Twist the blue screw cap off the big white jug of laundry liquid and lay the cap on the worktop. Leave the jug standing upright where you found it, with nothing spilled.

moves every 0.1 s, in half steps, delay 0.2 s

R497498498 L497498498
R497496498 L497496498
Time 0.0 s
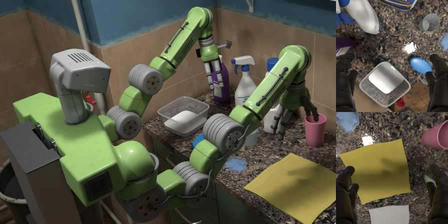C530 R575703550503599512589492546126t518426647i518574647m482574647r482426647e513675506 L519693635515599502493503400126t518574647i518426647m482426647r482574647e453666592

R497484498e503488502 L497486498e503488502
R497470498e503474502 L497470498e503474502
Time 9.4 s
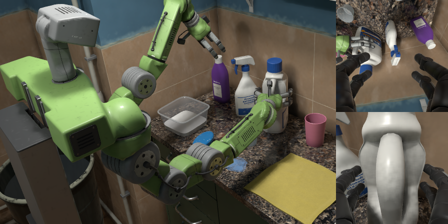C530 R574716627534521592594500465099t518443647i518558647m482558647r482442647e498702514 L518661635544585530463487592078t518547647i518453647m482453647r482547647e448665586

Rt500504500i500489500m500501500r500511500
Rt500506500i500501500r500499500
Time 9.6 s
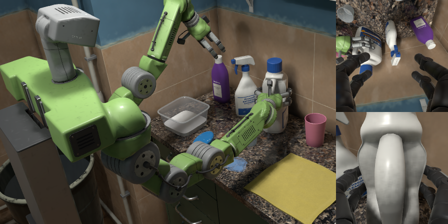C530 R574716627534521592594500465090t518446647i518552647m482553647r482448647e498702514 L518661635544585530463487592078t518547647i518453647m482453647r482547647e448665586

Rt500508500
Rt500508500
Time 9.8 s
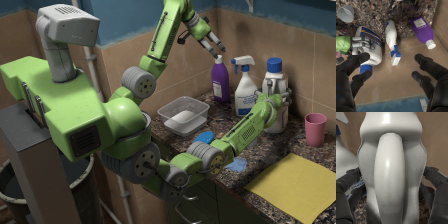C530 R574716627534521592594500465085t518449647i518550647m482554647r482449647e498702514 L518661635544585530463487592078t518547647i518453647m482453647r482547647e448665586

Rt500503500i500488500m500489500r500511500
Rt500520498i500461494m500462496r500537495
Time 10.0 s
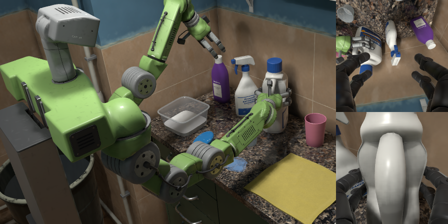C530 R573716627534521592594500465083t518453647i518552647m482555647r482448647e497702514 L518661635544585530463487592078t518547647i518453647m482453647r482547647e448665586

Rt500536492i500440482m500440485r500557483
Rt500542488i500437476m500436479r500563477
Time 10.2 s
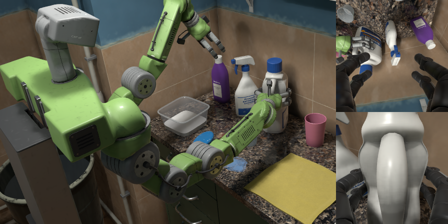C530 R574716627534521592594500465082t518453647i518551647m482554647r482450647e498702514 L518661635544585530463487592078t518547647i518453647m482453647r482547647e448665586

Ri500439477m500438480
Rt500542488
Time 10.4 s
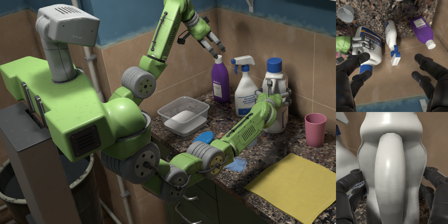C530 R574716627534521592594500465078t519454647i518548647m482551647r482450647e498702514 L518661635544585530463487592078t518547647i518453647m482453647r482547647e448665586

Ri500439477
hold
hold
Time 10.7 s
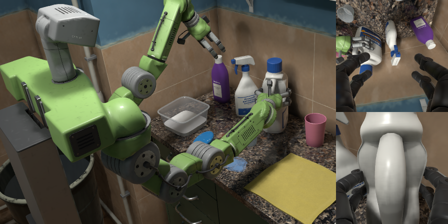C530 R574716627534521592594499465078t519454646i518548647m482551647r482451647e497702514 L518661635544585530463487592078t518547647i518453647m482453647r482547647e448665586

R498490496 L501498491502504504500
R499482494 L503496483506512506500
R499472483 L507494474508522510500
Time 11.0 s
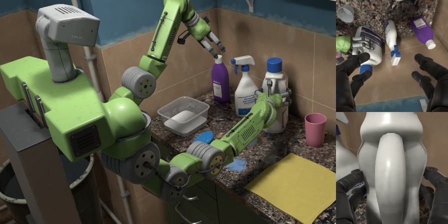C530 R574716627534522591594500465078t519454646i518548647m482551647r482451647e497702514 L519661634543585530465485592078t518547647i518453647m482453647r482547647e448665585

R499462467 L509492463510530514500
R499462445 L511490448514542518500
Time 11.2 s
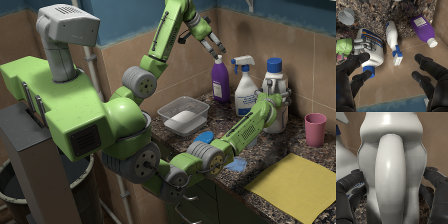C530 R574715626534522591594500465078t519454646i518548647m482551647r482451647e497702513 L520661632543586529471482594078t518547647i518453647m482453647r482547647e449664584

R496470427 L514490436518554523500
R492478415 L519490427519564526500
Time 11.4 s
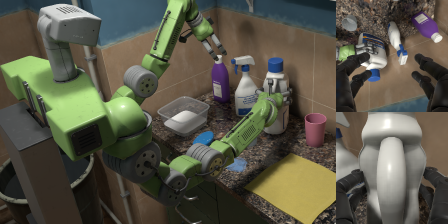C530 R574713619534522591594500465077t519454646i518548647m482551647r482451647e496704510 L522660626541587527493474596078t518547647i518453647m482453647r482547647e450662582

R490482409 L525494422520568529500
R486488409 L526496420518572528500
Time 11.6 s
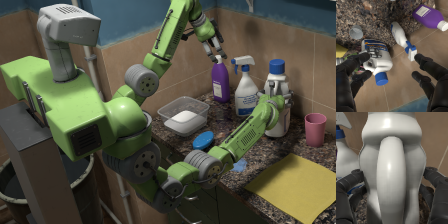C530 R573712612534522591594500465077t519454646i518548647m482551647r482451647e493707504 L524660620538589524512469594078t518547647i518453647m482453647r482547647e452660579

R480486410 L526498420516572527500
R471486414 L524498420516574524500
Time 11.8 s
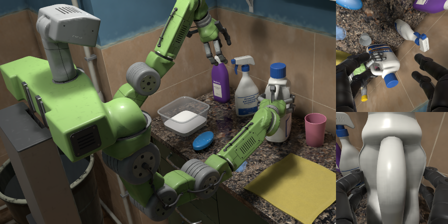C530 R572712602534522591594500465077t519454646i518548647m482551647r482451646e490711498 L527660612535591521540465585078t518547647i518453647m482453647r482547647e454656575

R466486418 L522498422515574521500
R461486419 L523500422513574520500
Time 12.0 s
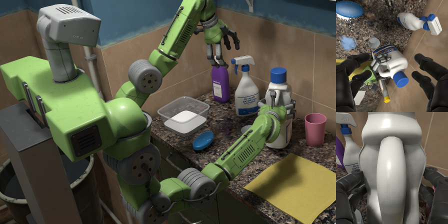C530 R569712591534522591594500465077t519454646i518548647m482551647r482451646e486714492 L531660601530594517570466562078t518547647i518453647m482453647r482547647e456652572

R455486420 L524502420512574519500
R449488423 L524502420510576518500
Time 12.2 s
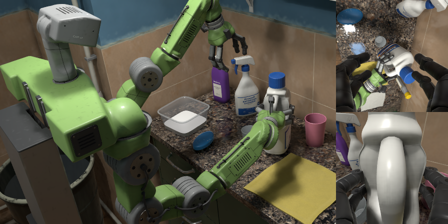C530 R566711584534522591594500465077t519454646i518548647m482551647r482451646e480717486 L533660595528595514584469545078t518547647i518453647m482453647r482547647e458649568

R447488427 L523504422509576515500
R443488432 L523506422508572514500
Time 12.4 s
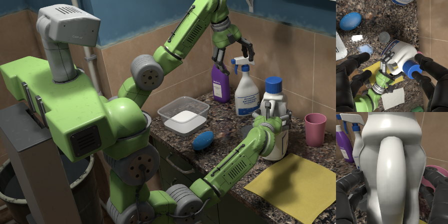C530 R561711576534522591594500465077t519454646i518548647m482551647r482451646e474719481 L536661586524596511595474518078t518547647i518453647m482453647r482547647e460646565

R444488439 L522508427506564513500
R451488451 L520508434504556509500
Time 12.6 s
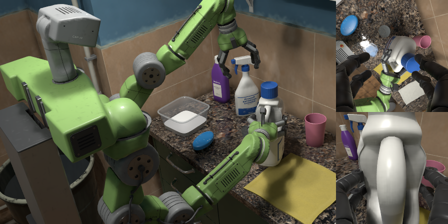C530 R553711567534522591594500465077t519454646i518548647m482551647r482451646e468720476 L540662575520598507597482485078t518547647i518453647m482453647r482547647e462643561

R458488462 L517510442501548506500
R469490474 L513510452501538503500
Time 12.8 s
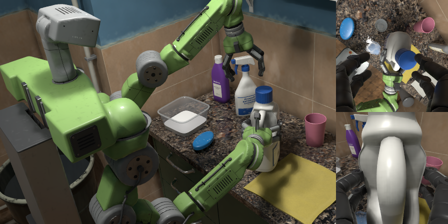C530 R549711561534522591594500465077t519454646i518548647m482551647r482451646e462721473 L542663568517598504593486465078t518547647i518453647m482453647r482547647e465641558

R479490485 L509510463501530503500
R488488493 L504506474501520503500
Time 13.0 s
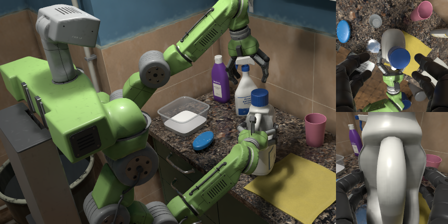C530 R547711559534522591594500465077t519454646i518548647m482551647r482451646e458721471 L544664564516599503589487456078t518547647i518453647m482453647r482547647e467641556

R494490499 L501504484500512500500
hold
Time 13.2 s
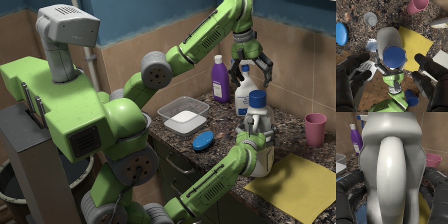C530 R546711558534522591594500465077t519454646i518548647m482551647r482451646e457721470 L545665561515599502584489448078t518547647i518453647m482453647r482547647e468641555

hold
L493498500500500500500
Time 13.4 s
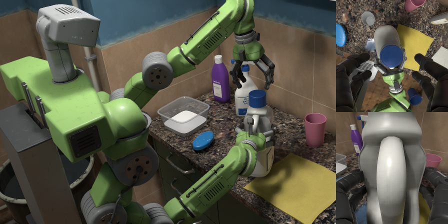C530 R546711558534522592594500465077t519454646i518548647m482551647r482451646e457721470 L546665560515599502584488446078t518547647i518453647m482453647r482547647e469642554

hold
hold
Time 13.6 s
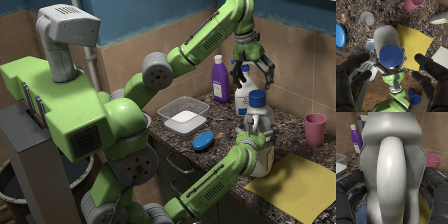C530 R546711559534521592594500465077t519454646i518548647m482551647r482451646e457721470 L545665560515599502584488446078t518547647i518453647m482453647r482547647e469642554

hold
L493496500
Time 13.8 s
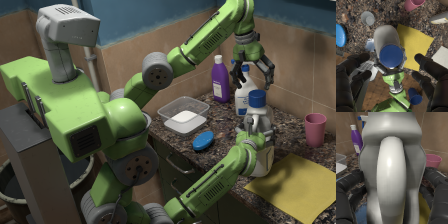C530 R546711558534521592594500465077t519454646i518548647m482551647r482451646e457721470 L545665560515599502584488446078t518547647i518453647m482453647r482547647e469642554

L492496502
R493494500
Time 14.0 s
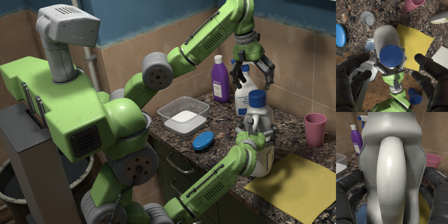C530 R546711558534521592594500465077t519454646i518548647m482551647r482451646e457721470 L545665560515599502584488446078t518547647i518453647m482453647r482547647e469642554

hold
L493498500
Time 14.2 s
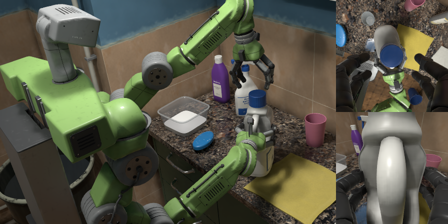C530 R545711559534521592594500465077t519454646i518548647m482551647r482451646e457721470 L545665561515599502584488446078t518547647i518453647m482453647r482547647e468641554

hold
L496502500t500498500i500503500m500503500r500497500
L498510499500500504500t500492500i500511500m500511500r500489500
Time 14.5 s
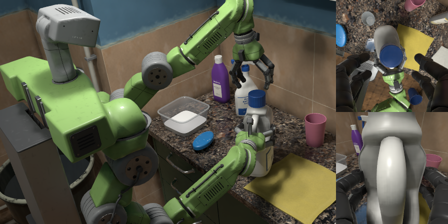C530 R545711559534521592594500465077t519454646i518548647m482551647r482451646e457721470 L545665561515599502584488446078t518547647i518453647m482453647r482547647e468641554

L501522498498500511500t500498500i500503500m500503500r500497500
L501534498499500513500i500499500m500499500r500501500
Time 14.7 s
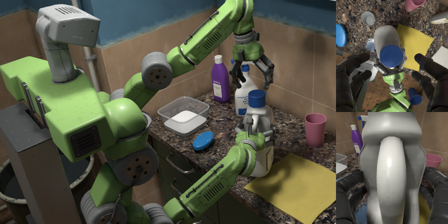C530 R545711559534521592594500465077t519454646i518548647m482551647r482451646e457721470 L545666561514599502584489446076t518546647i518454647m482454647r482546647e469642555

L500542500499500513500t500498500i500503500m500503500r500497500
L498540499499500513500t500491500i500510500m500510500r500490500
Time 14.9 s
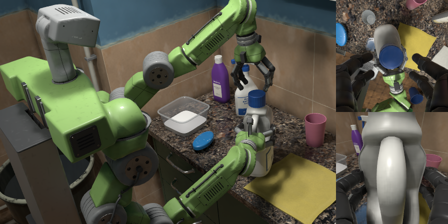C530 R545711559534521592594500465077t519454646i518548647m482551647r482451646e457721470 L546670560508600501584494447069t518544647i518458647m482458647r482542647e471641555

L497532501499500509500t500489500i500512500m500512500r500488500
L496524500500500504500t500488500i500512500m500512500r500488500
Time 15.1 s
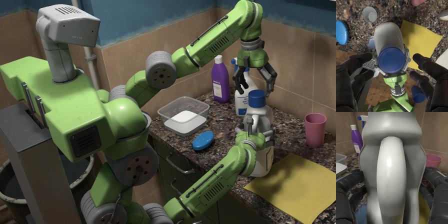C530 R545711559534521592594500465077t519454646i518548647m482551647r482451646e457721470 L546674560504600500584497446067t518542647i518459647m482459647r482541647e473641555

L493516500t500497499i500504499m500504499r500496499
R496492500 Lt500487496i500521494m500520494r500480494
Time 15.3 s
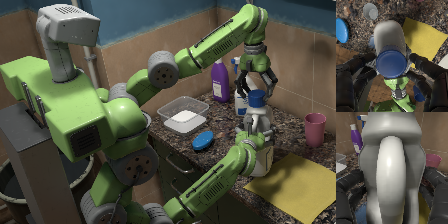C530 R545711559534521592594500465077t519455646i518548647m482551647r482451646e457721470 L547678561500600500585500447050t518533647i518467647m482468647r482532647e474643555

L494502499t500473489i500541482m500538483r500462483
L494500499t500461481i500553469m500550470r500450470
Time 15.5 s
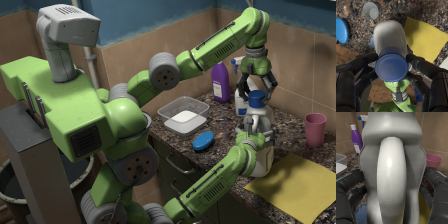C530 R545711559534521592594500465077t519455646i518548647m482551647r482451646e457721470 L547679561500600500585500447048t518532647i518468646m482471646r482529646e474643555

Lt500463482i500552470m500547472r500452471
Lt499464483m500546473r500453472
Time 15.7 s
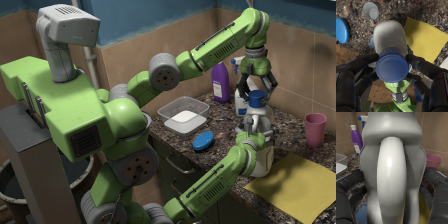C530 R545711559534521592594500465077t519455646i518548647m482551647r482451646e457721470 L547679560500600500584500447042t519529645i518471645m482475645r482525645e474644555

Lr500454473
Lt499465484
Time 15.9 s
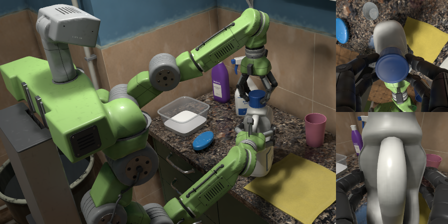C530 R545711559534521592594500465077t519455646i518548647m482551647r482451646e457721470 L547679560500600500584500446041t520528645i518471645m482475645r482525645e474644555

hold
hold
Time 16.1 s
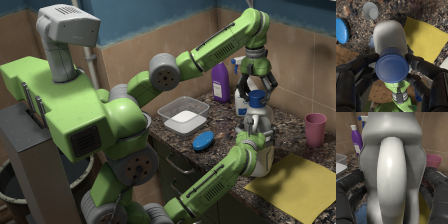C530 R545711559534521592594500465077t519455646i518548647m482551647r482451646e457721470 L547679560500600500584500446042t519528645i518471645m482475645r482525645e474644555

L494498499500480500500
L496498500498458499500
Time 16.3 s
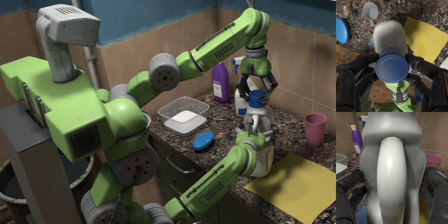C530 R545711559534521592594500465077t519455646i518548647m482551647r482451646e457721470 L547679560500600500584500446041t520528645i518471645m482475645r482525645e474644555

L497498498498436499500
Rt500540490m500436479r500561479 L496498500501416498500e500494500
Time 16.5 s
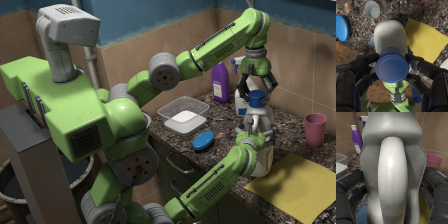C530 R545711559532521592595500467077t519455646i518548647m482552647r482451646e457721470 L547679560500600500593500462042t519529645i518471645m482475645r482524645e474642555

Re496504500 L497498498501398498500e502498501
L498498499499386497500e502502501
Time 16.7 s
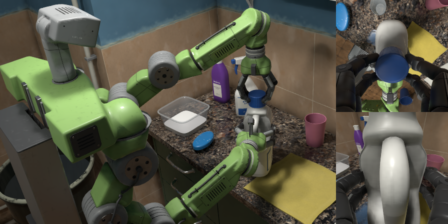C530 R545711559531521593595500468077t519455646i518548647m482552647r482451646e458721471 L547679560500600501600500492042t519529645i518470645m482475645r482524645e473641555

L497496501499382497500e505500503
Re498500499 L496498502498384499500e505500503
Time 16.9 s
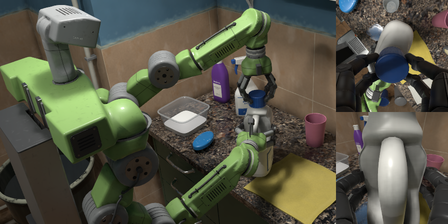C530 R545711559533521592594500466077t519455646i518548647m482552647r482451646e458722471 L547679560500600501594500534042t520528645i518470645m482475645r482524645e474641555

Re502502501 L496498502498386499500e505500503
L496498502499386497500e502504504
